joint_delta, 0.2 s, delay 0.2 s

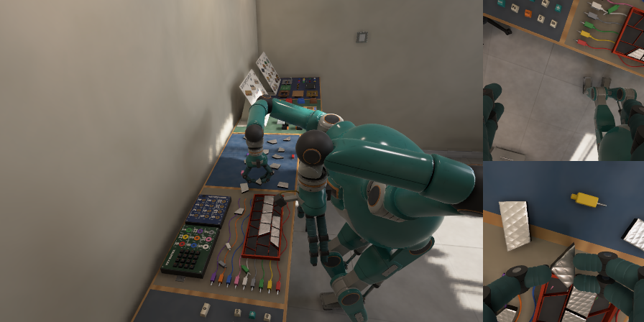R joints 119 71 -75 122 103 -89 -105, 425 -151 55, -2 -1 -100, -100 -6 2, 20, tips 0 -20 130, 12 17 130, -12 17 130. L joints 51 135 0 104 -44 99 -66, 368 378 266, 0 0 -100, 0 -100 0, 126, tips 0 75 145, 12 -74 147, -12 -74 147. Torso joints 349. Base. Camera 535 865 786, -4 -85 -52, -99 9 -8

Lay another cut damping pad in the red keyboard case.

R543299487458488513488485t500502498i500497499m500498499 L501499499500500500500500
